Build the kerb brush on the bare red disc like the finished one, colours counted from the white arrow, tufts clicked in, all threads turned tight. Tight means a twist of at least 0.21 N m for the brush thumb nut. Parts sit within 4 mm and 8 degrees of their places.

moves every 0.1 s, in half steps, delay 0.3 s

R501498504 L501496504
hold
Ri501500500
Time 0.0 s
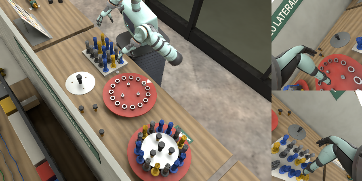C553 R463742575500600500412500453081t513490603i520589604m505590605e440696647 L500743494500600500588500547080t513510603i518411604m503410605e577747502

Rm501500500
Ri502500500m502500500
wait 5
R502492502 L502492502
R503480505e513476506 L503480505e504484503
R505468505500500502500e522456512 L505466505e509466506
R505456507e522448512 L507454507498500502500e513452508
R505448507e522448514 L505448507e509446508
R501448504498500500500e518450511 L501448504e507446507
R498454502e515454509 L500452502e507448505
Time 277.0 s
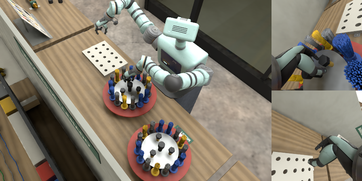C553 R458744551500600500400500490022t513515604i513563605m505536562e502728619 L506788487500600501599499516020t514484605i513439606m505463563e562718428

L458498482
L482498450i500502500
L523498449
L534498469t491499500i500496500
L518498499t487501500
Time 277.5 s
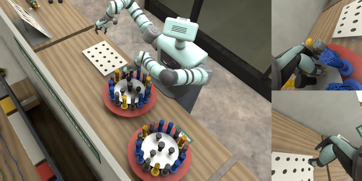C553 R457744553500600500400500491022t513515604i513563605m505536562e502728620 L501788494501600500599499516021t518486605i513440605m505463563e558719433

L505498517t491501499
L501498516t497501500
Lt499500500
Lt501500500
hold
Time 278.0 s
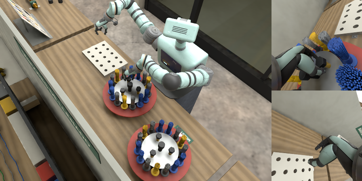C553 R458744551500600500400500490022t513515604i513563605m505536562e502728619 L505788491501600501599499516023t513485605i513437605m505463563e559718432

Lt501494500i500506500
Lt500488500i500511500
Lt500496500i500505500
L502496500t501487497i502512497m500500498
Lt503475491i504523491m500500497
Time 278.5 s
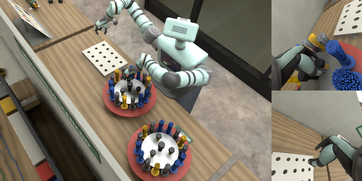C553 R458744551500600500400500490022t513515604i513563605m505536562e502728620 L505788492501600500599499516021t512484604i513437605m505463563e559718433

Lt504467485i505531485
Lt504468486m500500497
Lt504466485i505531485m500500497
hold
Li505531485m500500497
L502496498500510500500
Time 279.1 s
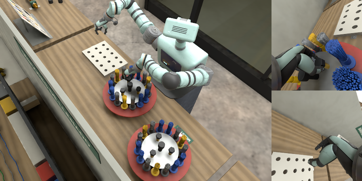C553 R458744551500600500400500490022t513515604i513563605m505536562e502729620 L505788492501600500599499516013t513479604i514444605m506463559e559718433

L502496498500524500500
L502496500500536500500m500500498
L502496500500540502500
L502496500502540502500
L502496502502540500500t499466485m500499498
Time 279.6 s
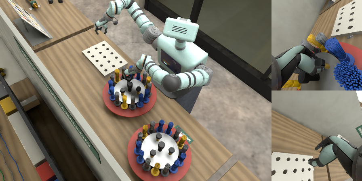C553 R458744551500600500400500490022t513515604i513563605m505536562e502728620 L505788492501600500600499500013t515479604i512444605m506463555e560721428

L503496505500540500500
L503496505500542500500t495467485
L503496505502536500500
L503496505502524500500
L503496505500518500500t492467485i506532484
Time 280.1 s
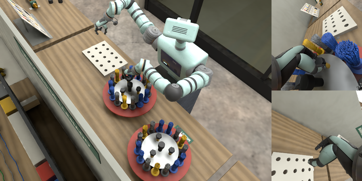C553 R457744551500600500400500490022t513515604i513563605m505536562e502729620 L505788491500600500595499467012t520478604i512444605m506462553e562727422

L505496505500516500500
L505496505502516500500t490468485
L505496505502516500500
L505496505500516500500
L505496505500516500500t489468485
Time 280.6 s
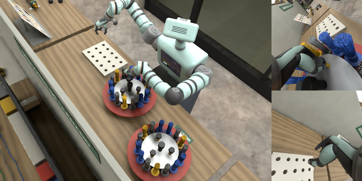C553 R457744551500600500400500490022t513515604i513563605m505536562e502729620 L504788491500600500587500450012t522478604i512444605m506462552e564731419

L505496505502516500500
L504496501500496500500t488468485
hold
Lt487468485i506533483
hold
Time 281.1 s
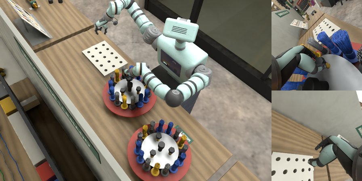C553 R457744551500600500400500490022t513515604i513563605m505536562e502729620 L504788491500600500583500444012t522477604i512444605m506462552e564733417

Lt487468485
Lt494481494i504520493
Lt499498500i500502500
Lt500501500i500499500
Lt499501500i500499500
Lt498502500i500498500
Lt499502500i500498500
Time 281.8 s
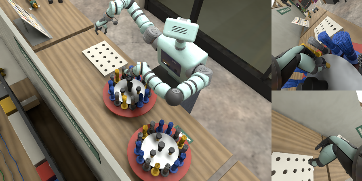C553 R457744551500600500400500490022t513515604i513563605m505536562e502729620 L504788491500600499584500445014t522479604i512443605m506462552e564732418

Lt496507500i501494500m500501503
Lt494505500m500500505
Lt493503500i500497500m500500505
Li500501500m500500505
Lt497500500i500501500m500501504
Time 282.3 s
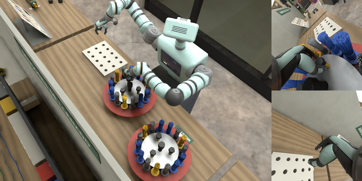C553 R457744551500600500400500490022t513515604i513563605m505536562e502729620 L504788492500600500583500444023t518485604i513436605m506463555e564733418

Lm500501504
hold
hold
L502486500
L502462500
L504436501
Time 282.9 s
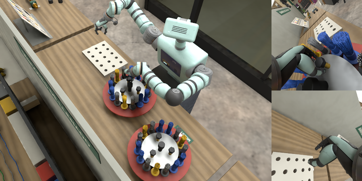C553 R457744551500600500400500490022t513515604i513563605m505536562e502729620 L504788491500600500583500444023t513485604i513436605m506463562e564733418

L504410501
L504396501t499505500i500495500
L504392501t499509500i500490500
L502394500
L502398498i500495500
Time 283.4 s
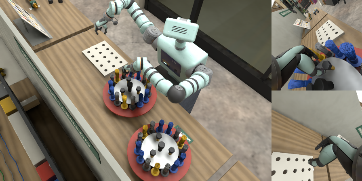C553 R457744551500600500400500490022t513515604i513563605m505536562e502729620 L504773492500600499583500444023t513486604i513436605m506463562e568722419

L502412498
L504436501
L504462501
L504484499
L502494498
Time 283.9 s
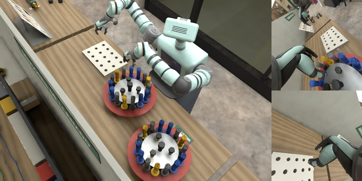C553 R457744552500600500400500490022t513515604i513563605m505536562e502728620 L504747492500600500583500444036t512494604i513427606m506463562e571711423

hold
hold
hold
hold
L504498501
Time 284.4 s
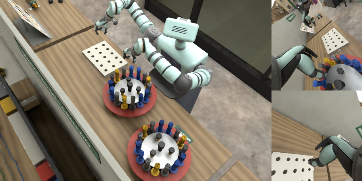C553 R457744551500600500400500490022t513515604i513563605m505536562e502729620 L504744492500600500583500444036t512494604i513427606m506463562e571710423

L502500500
L502498500
hold
hold
hold
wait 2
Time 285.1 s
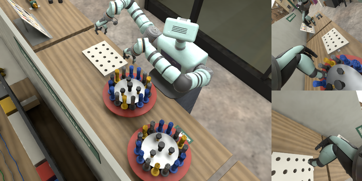C553 R457744551500600500400500490022t513515604i513563605m505536562e502729620 L504744492500600500583500444036t512494604i513427606m506463562e571710424

hold
hold
hold
hold
hold
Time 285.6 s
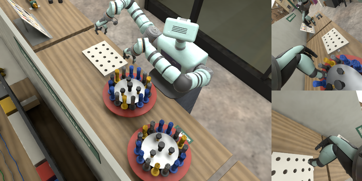C553 R457744551500600500400500490022t513515604i513563605m505536562e502729620 L504744492500600500583500444036t512494604i513427606m506463562e571710424

done
